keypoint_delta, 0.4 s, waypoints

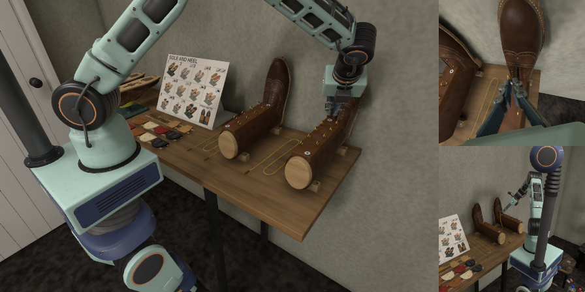R 328 349 709, 17 80 57, 96 1 -29, 6. Base. Camera 534, -4 54 84, 100 8 0

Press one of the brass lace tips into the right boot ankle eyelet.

R501509503506501498495501501 B500500500
